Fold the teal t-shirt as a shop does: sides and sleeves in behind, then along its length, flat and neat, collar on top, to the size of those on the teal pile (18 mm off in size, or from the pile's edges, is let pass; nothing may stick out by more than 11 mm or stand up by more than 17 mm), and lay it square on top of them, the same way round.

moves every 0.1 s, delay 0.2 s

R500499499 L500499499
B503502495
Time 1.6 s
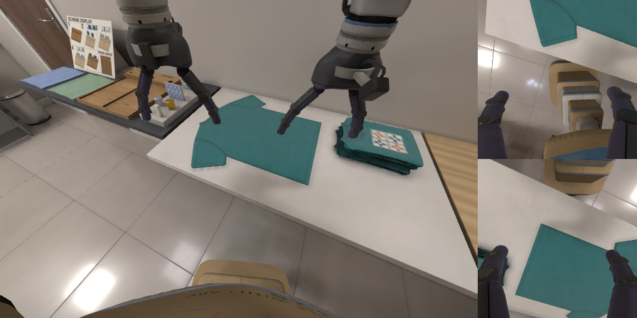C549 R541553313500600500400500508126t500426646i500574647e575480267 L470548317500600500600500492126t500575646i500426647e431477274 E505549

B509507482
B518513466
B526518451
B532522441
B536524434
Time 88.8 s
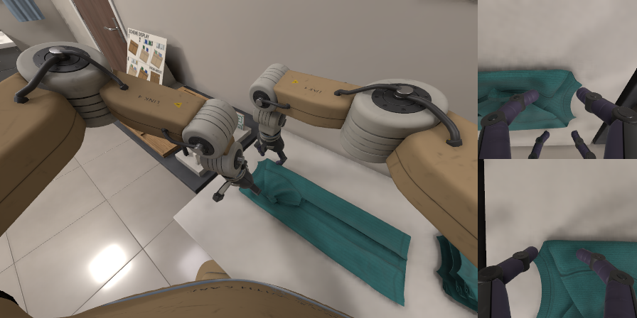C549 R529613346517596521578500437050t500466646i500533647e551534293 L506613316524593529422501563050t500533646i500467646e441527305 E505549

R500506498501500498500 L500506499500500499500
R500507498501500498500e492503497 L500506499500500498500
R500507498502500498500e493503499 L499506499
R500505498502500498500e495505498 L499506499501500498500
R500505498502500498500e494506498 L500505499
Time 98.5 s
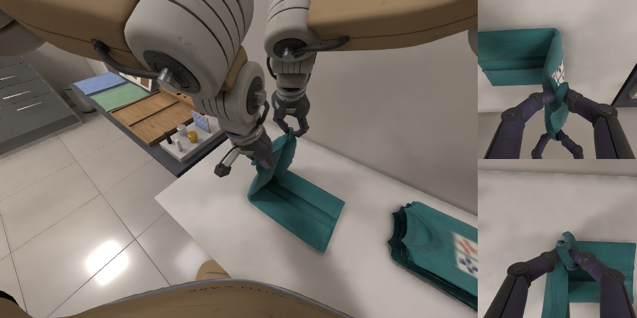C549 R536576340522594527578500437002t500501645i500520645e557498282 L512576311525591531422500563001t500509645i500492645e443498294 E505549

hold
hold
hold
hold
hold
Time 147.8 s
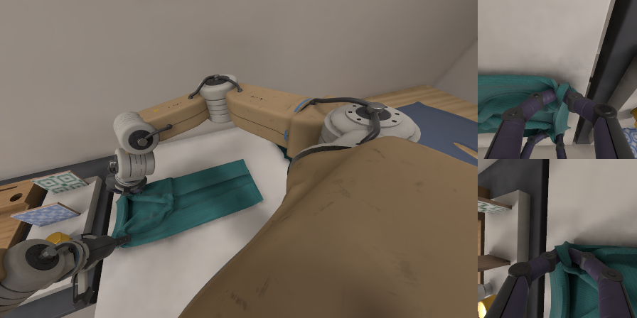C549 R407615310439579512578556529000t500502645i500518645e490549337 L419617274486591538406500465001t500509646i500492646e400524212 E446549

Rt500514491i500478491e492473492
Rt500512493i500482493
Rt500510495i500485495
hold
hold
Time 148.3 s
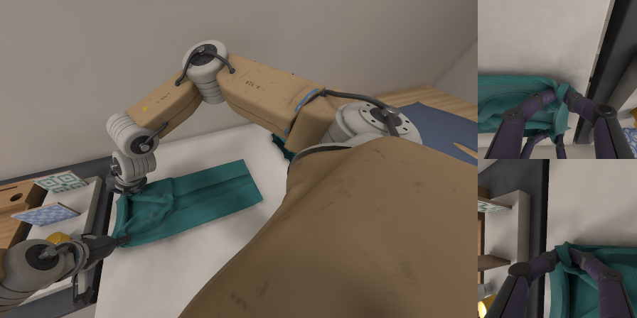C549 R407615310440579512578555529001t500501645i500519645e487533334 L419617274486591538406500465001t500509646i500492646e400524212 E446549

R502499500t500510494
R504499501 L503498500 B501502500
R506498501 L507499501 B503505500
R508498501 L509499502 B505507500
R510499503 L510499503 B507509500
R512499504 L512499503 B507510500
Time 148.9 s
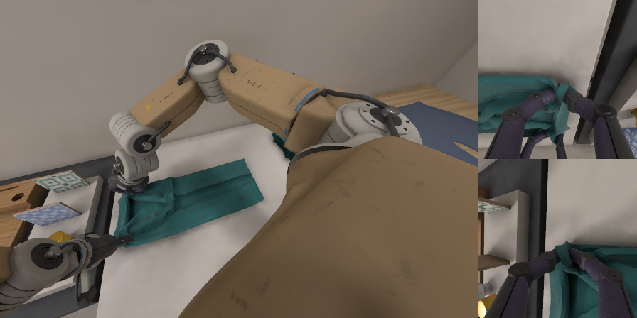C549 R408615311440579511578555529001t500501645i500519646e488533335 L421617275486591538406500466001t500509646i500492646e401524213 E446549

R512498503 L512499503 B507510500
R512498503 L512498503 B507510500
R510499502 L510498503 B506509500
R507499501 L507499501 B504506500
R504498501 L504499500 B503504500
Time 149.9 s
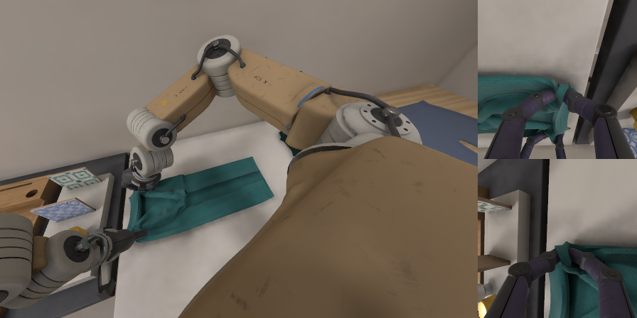C549 R416615314440579512578555529001t500501645i500519646e493533340 L428617277486591538406500465001t500509646i500492646e406524219 E446549

Rt500503497i500488496
Rt500489500i500495499
Rt500481501i500500501
Rt500481501i500502501
hold
Rt500495500
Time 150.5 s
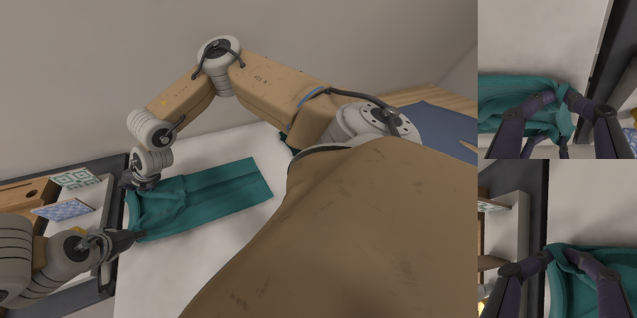C549 R416615314440579511578555529012t500488646i500517646e493533340 L428617277486591538406500465001t500509646i500492646e406524219 E446549

Rt500499500
Rt500501500
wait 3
R501498499
R501494499500500499500
R502491499501500497500
R502489498501500496500
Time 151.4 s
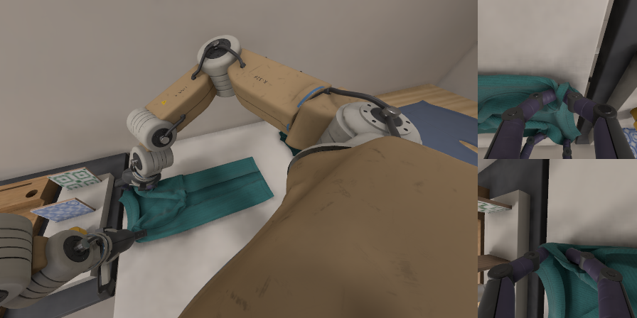C549 R416615314440579511578555529021t500481646i500519646e493533340 L428617277486591538406500465001t500509646i500492646e406524219 E446549

R502487498501499495500
R504486497501499495500
R506486497501500494500
R508486496501500494500
R509487494501499494500
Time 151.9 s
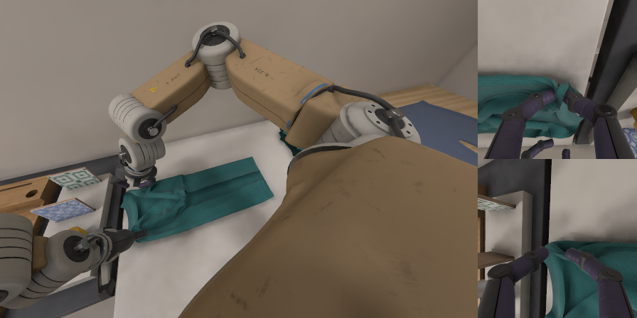C549 R417609313446583512582548531021t500481646i500519646e491527338 L428617277486591538406500465001t500509646i500492646e406524219 E446549

R511489492501499493500
R512490491501500493500
R513493490501500493500
R514495489501499493500
R514499489501499494500
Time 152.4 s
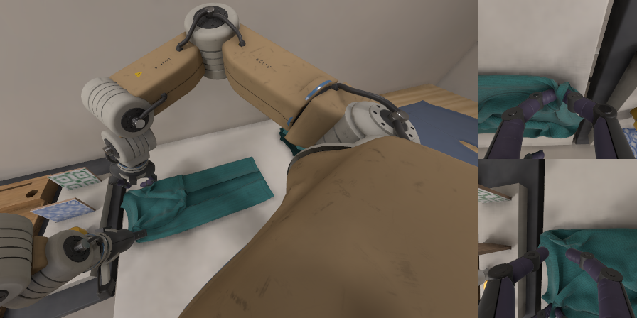C549 R423603310456589513587538532021t500481646i500519646e490521335 L428617277486591538406500465001t500509646i500492646e406524219 E446549

R515501488501500495500
R514503489500500497500
R513506489
R511509490
R510510491
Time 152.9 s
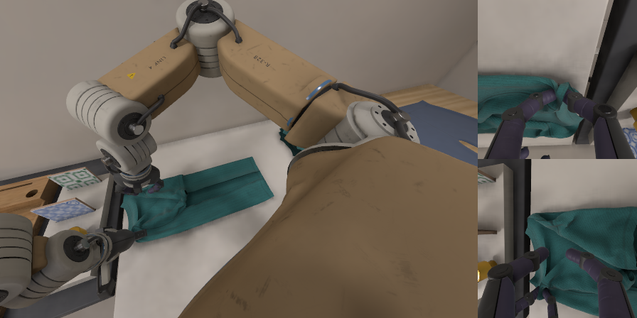C549 R431604304464592513589530533021t500481646i500519646e488518332 L428617277486591538406500465001t500509646i500492646e406524219 E446549

R509512492
R507512493
R505512495
R504512496
R503512497
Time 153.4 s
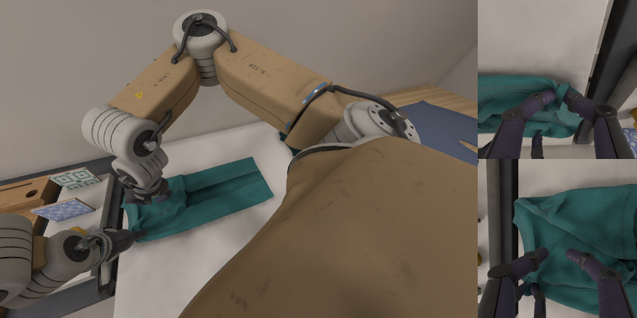C549 R435611300464592513589530533021t500481646i500519646e486522331 L428617277486591538406500465001t500509646i500492646e406524219 E446549

R502511497
R501509498
R501507499
R500503501
R498500502
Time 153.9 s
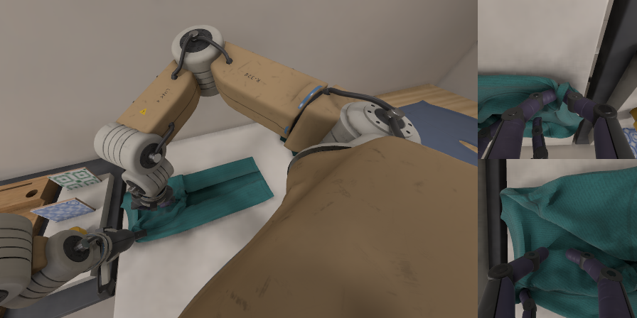C549 R436618299464592513589530533021t500481646i500519646e484527330 L428617277486591538406500465001t500509646i500492646e406524219 E446549

R495499503
R494499503i500502501e500499500
R494499503e500499500
R494499504i500502502
R495500504
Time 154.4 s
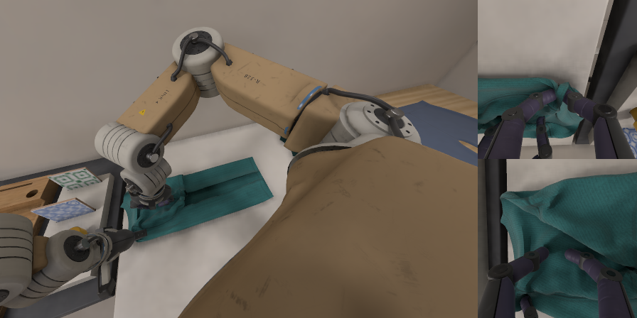C549 R434619301464592513589530533020t500481646i500518646e484528330 L428617277486591538406500465001t500509646i500492646e405525219 E446549

R496498503i500503502
R498494501499500502500
R500489501
R502485502498499503500
R503483504497499503500i500500499
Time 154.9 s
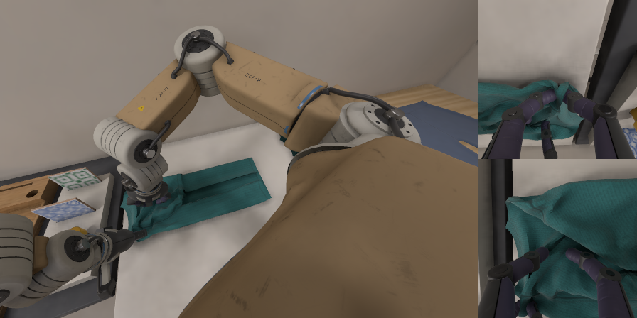C549 R431617303463592512589531533022t500481646i500520648e485527331 L428618277486591538406500465001t500509646i500492646e406525219 E446549

R504482507496499504500i500499499
R504482511496499504500
R505484515496499504500
R506486518496499504500
R506489520496498504500
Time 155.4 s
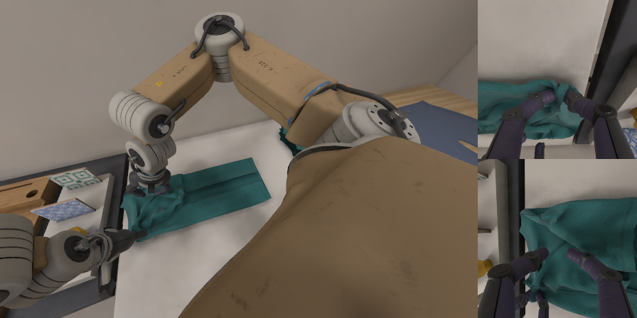C549 R432609307457590506586539532022t500481646i500520647e493524339 L428617277486591538406500465001t500509646i500492646e405525219 E446549

R506493521496498504500
R505496522496499504500
R505497522496499504500
R505499522496499504500
R504501520496499504500
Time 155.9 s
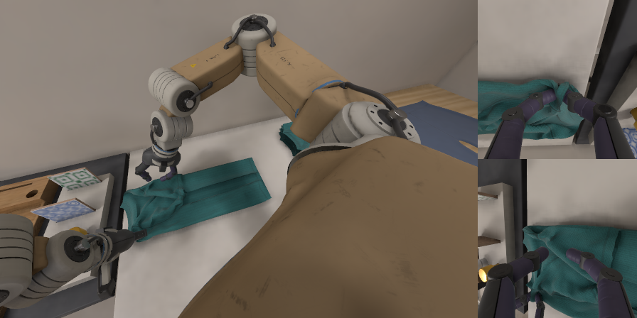C549 R435605319450587498582548531022t500481646i500520647e509525350 L428617277486591538406500465001t500509646i500492646e405525219 E446549

R503502518497499504500
R503503516497499504500
R503503513497499503500
R502502511498499502500e509502502
R501501506499500501500e504501501
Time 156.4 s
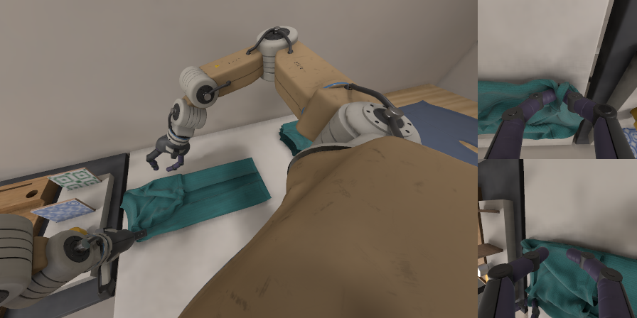C549 R437606329444583491578555529022t500481646i500520647e523531355 L428617277486591538406500465001t500509646i500492646e405525218 E446549

Re500501500
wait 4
R500498498
hold
R499498498
hold
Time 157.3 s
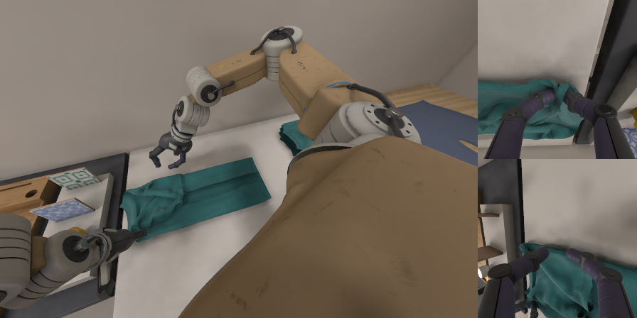C549 R437607331443582490577557529022t500481646i500520647e526531356 L428617277485591538406500465001t500509646i500492646e405524218 E446549

hold
hold
R501497494501500498500
R502495489502500496500
R502494486503500494500
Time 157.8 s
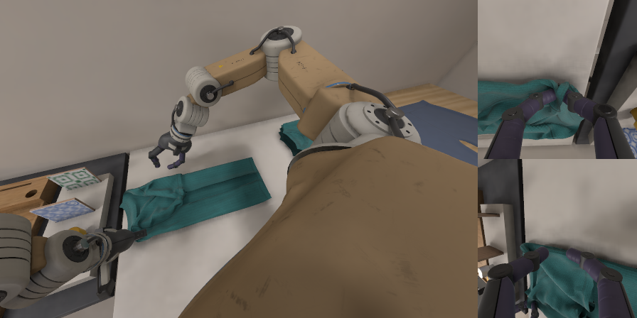C549 R437607331444582490577557529022t500481646i500520647e525531356 L428617277485591538406500465001t500509646i500492646e405524218 E446549

R502494485503500493500
R502493483503500492500
R503493481503500491500
R503493480503500491500
R503494480503500491500
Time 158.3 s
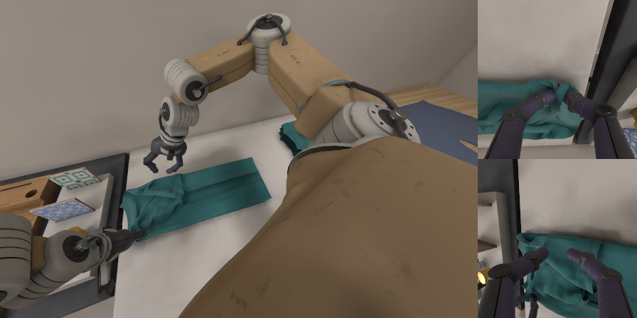C549 R438604324454589494583545531022t500481646i500520647e517525353 L428617277485591538406500465001t500509646i500492646e405524218 E446549

R503494479504500490500
R504495478504500489500
R504496476504500489500
R504497476504500490500
R504498476503500492500
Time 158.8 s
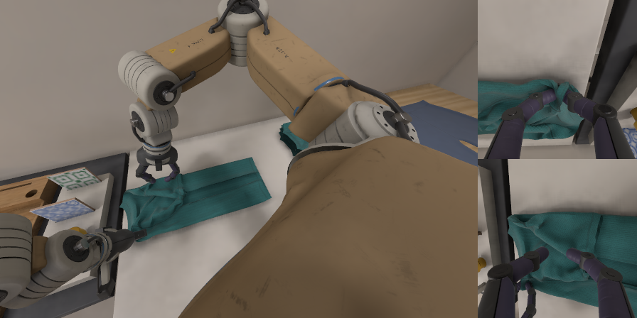C549 R440602313471596500590528533022t500481646i500520647e503518344 L428617277485591538406500465001t500509646i500492646e405524219 E446549

R505500476502500494500
R505502477501500496500
R506504478
R506506479
R506508481
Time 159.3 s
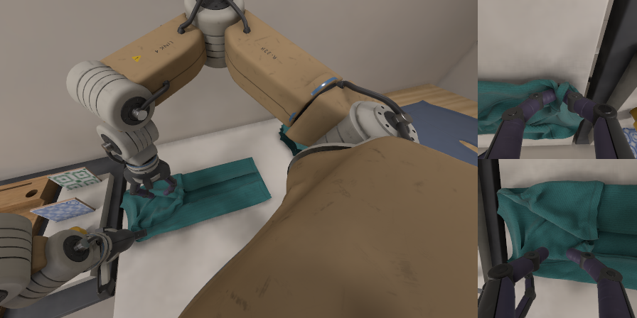C549 R443603301482598504593515534022t500481646i500520647e491515334 L428617277486591538406500465001t500509646i500492646e406524219 E446549

R505510483
R504512485
R503514488
R503514490
R503514493
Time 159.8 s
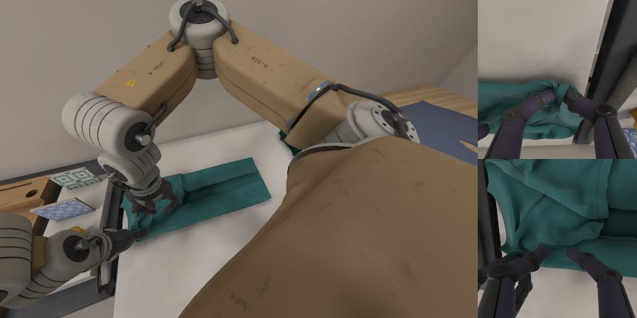C549 R445609292482598504593515534022t500481646i500520647e486518329 L428617277486591538406500465001t500509646i500492646e406524219 E446549

R502513496
R501511498
R501509499
R500505502500502501500
R499501505501503501500
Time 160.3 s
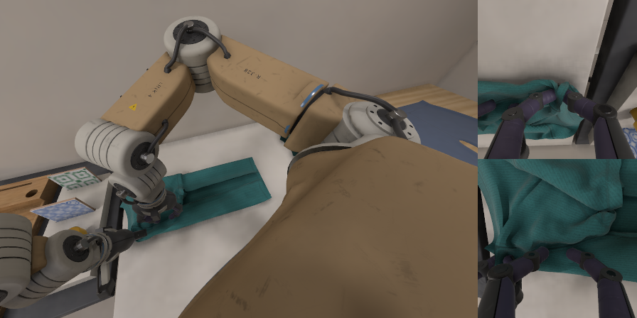C549 R446616290482598504593515534022t500481646i500520647e483524327 L428617277486591538406500465001t500509646i500492646e406524219 E446549

R498499507501504501500
R498499508501505501500
R497499509501506500500
R496499510501507500500
R496499510501507501500e501498501
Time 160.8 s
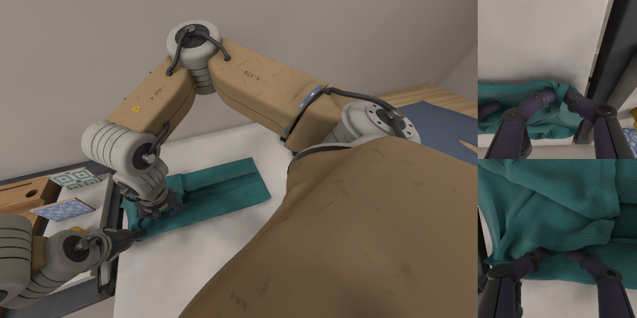C549 R445618294481598507595516528022t500481646i500519647e483525328 L428617277486591538406500465001t500509646i500492646e405524219 E446549

R496499510501507501500
R495499510501507501500
R496499510501507501500
R495499511501507501500i500499500
R495499510501507501500
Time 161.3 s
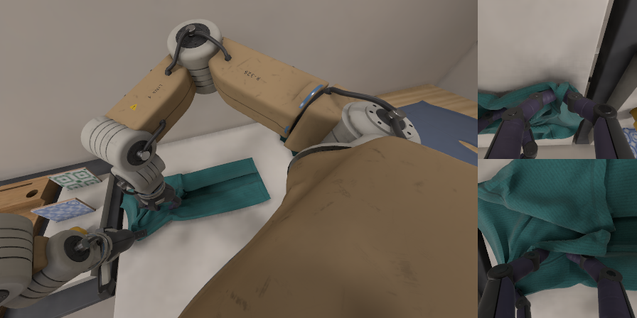C549 R442618300482598510597517515022t500481646i500519647e483525329 L428617277486591538406500465001t500509646i500492646e405525219 E446549

R496499509501507501500
R496499508501506501500
R496499507501505501500i500501500
R497498505501503501500
R499493503500500502500
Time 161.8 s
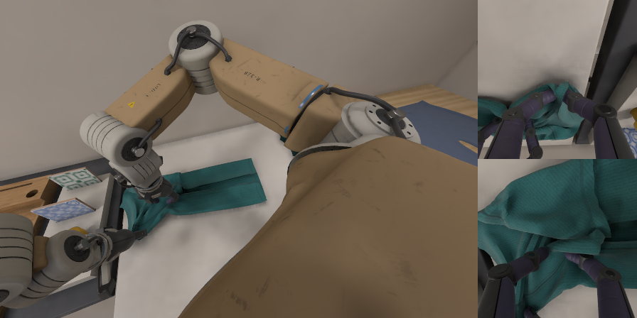C549 R439618305482597514598518503021t500481646i500518647e484526329 L428617277486591538406500465001t500509646i500492646e405525219 E446549

R501488502499497503500
R502484503499495504500i500501500
R502483505499495505500
R502482508498494505500
R502482511498493506500
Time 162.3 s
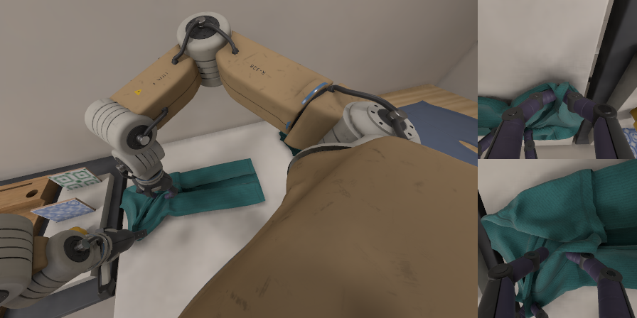C549 R438613307476596512597523506022t500481646i500519646e487523332 L428617277486591538406500465001t500509646i500492646e406525219 E446549

R502483515498493506500
R502485518498493506500
R503489520498493506500
R502491521498493506500
R502493521498492506500
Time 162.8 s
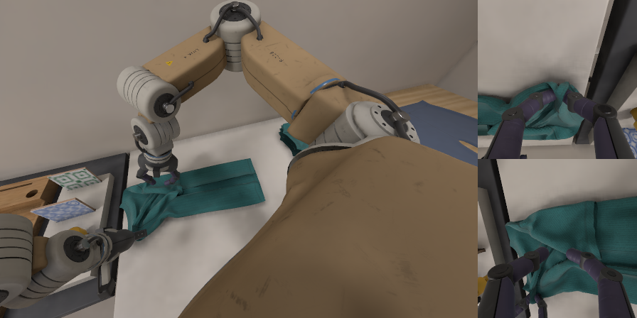C549 R439605315465593505592534517022t500481646i500519646e499520343 L428617277486591538406500465001t500509646i500492646e405524219 E446549

R502496520498493506500
R502498519498494506500
R501499518498494505500
R501500515499495504500
R501500511499496504500
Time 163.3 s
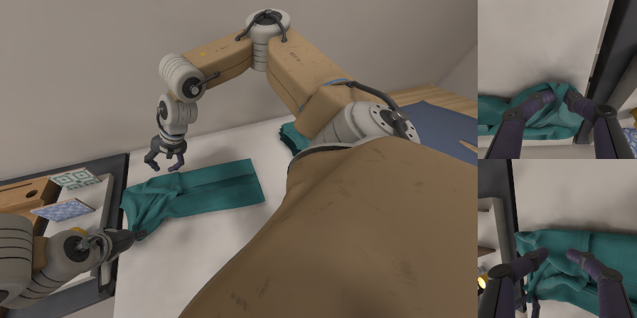C549 R439603326455589496585545527022t500481646i500519646e516524352 L428617277486591538406500465001t500509646i500492646e405524218 E446549

R501500506
hold
hold
hold
R496497496502500499500t500487500i500512500
R492497493504500497500i500513500e479491492
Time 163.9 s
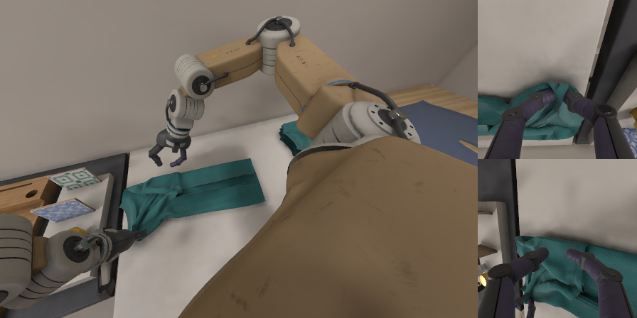C549 R439604331451587493582548530022t500481646i500519646e522527355 L428617277486591538406500465001t500509646i500492646e405524218 E446549

R488497491505501496500
R487496490505501495500i500505500
R486496489506501494500
R485496489506501494500
R483496488507501494500
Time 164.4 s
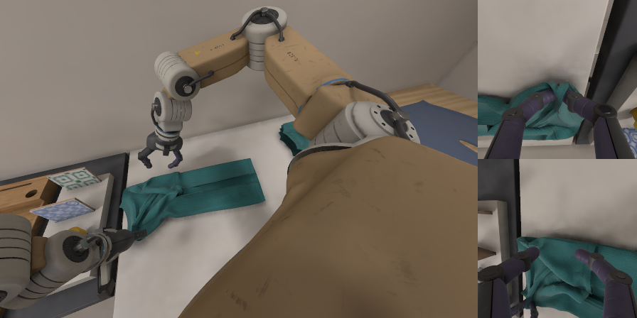C549 R435603328456590499585542533047t500468646i500532647e512522350 L428617277486591538406500465001t500509646i500492646e405524218 E446549

R482497488507502493500
R482498487507502493500
R482498487508501493500
R483499487508501493500
R483500487508501493500
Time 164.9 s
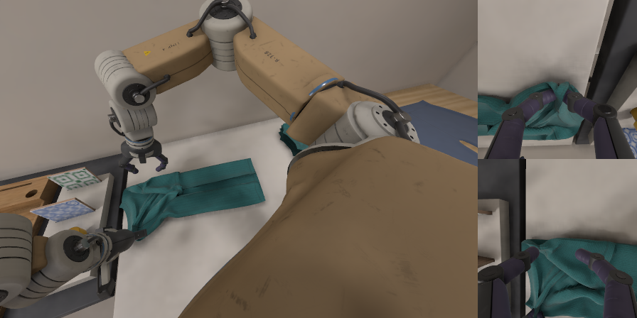C549 R426602323468594510590527535047t500468646i500532647e494518337 L428617277486591538406500465001t500509646i500492646e406524219 E446549

R483501488507501494500
R485502489507501495500
R487505490507501495500
R490507492506501495500
R493508494505501496500
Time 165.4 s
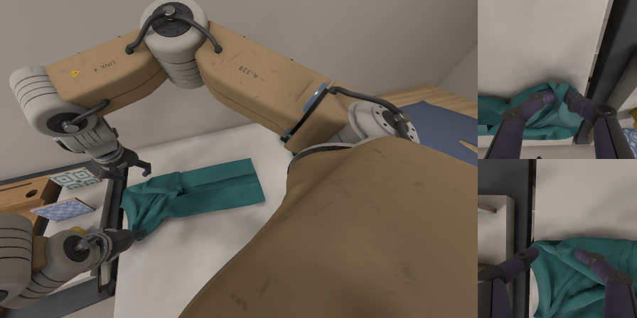C549 R417603317480595523593510535047t500468646i500532647e478518318 L428617277486591538406500465001t500509646i500492646e406524219 E446549

R497507496504501497500
R499504498503500498500
hold
hold
hold
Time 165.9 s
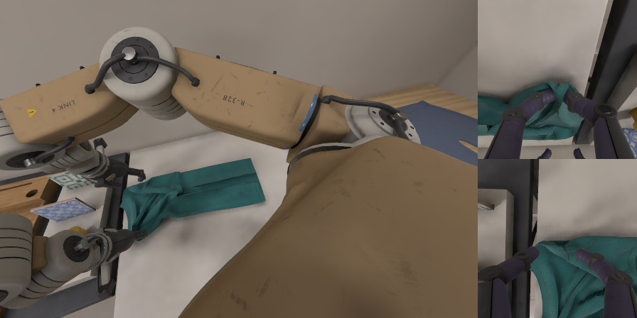C549 R413607315488594531594500535047t500468646i500532647e471524303 L428617277486591538406500465001t500509646i500492646e406524219 E446549

hold
hold
R503499500
hold
hold
hold
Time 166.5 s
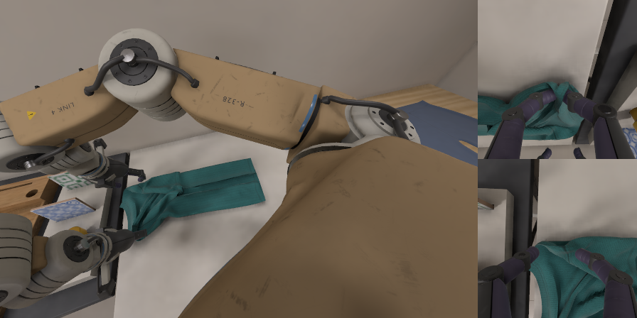C549 R413607315488594532594500535047t500468646i500532647e471524303 L428617277486591538406500465001t500509646i500492646e406524219 E446549

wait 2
R502499500e499510503
R502502500e499510503
R503505500e499506500
R502507498
R502508497501500500500
R502509498
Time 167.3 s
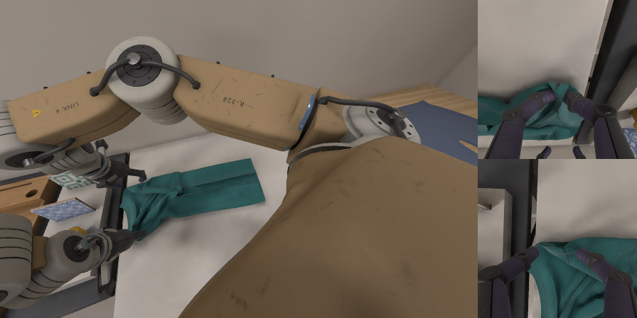C549 R413609315488594532594500535047t500468646i500532647e471526304 L428617277486591538406500465001t500509646i500492646e406524219 E446549

R502510498
R503511498501500500500
R503510499
R502509498
R502509498
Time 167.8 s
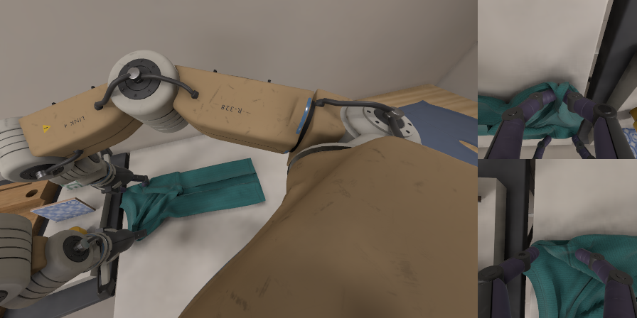C549 R414615314488594533594500535047t500468646i500532647e470530303 L428617277486591538406500465001t500509646i500492646e406524219 E446549

R502508498501500499500
R502505499e499511494
R502503499e499509498
hold
hold
